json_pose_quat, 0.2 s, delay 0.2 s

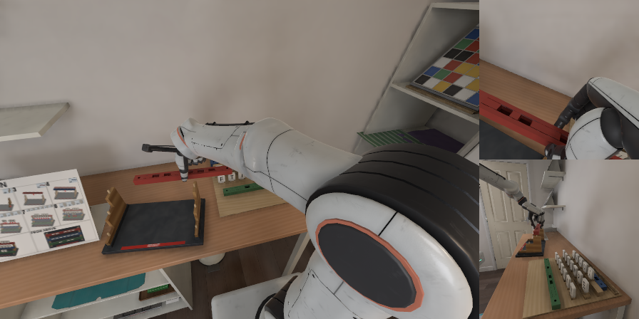R 566 222 234, 2 21 -98, 100 -10 0, 14, tips 21 42 176, 22 89 178, 10 65 88, -15 61 80, -31 60 72. Base. Camera 23 137 753, 73 -18 -66, -23 -97 0
{"arm": {"position": [0.566, 0.222, 0.234], "rotation": [0.070, -0.737, -0.668, -0.080], "gripper": 0.014, "thumb": [0.021, 0.042, 0.176], "index": [0.022, 0.089, 0.178], "middle": [0.010, 0.065, 0.088], "ring": [-0.015, 0.061, 0.080], "little": [-0.031, 0.060, 0.072]}, "base": [0.000, 0.000, 0.000]}

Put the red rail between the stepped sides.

{"arm": {"position": [0.574, 0.325, 0.233], "rotation": [0.059, -0.747, -0.656, -0.095], "gripper": 0.000, "thumb": [0.023, 0.060, 0.171], "index": [0.025, 0.072, 0.173], "little": [-0.030, 0.059, 0.073]}}
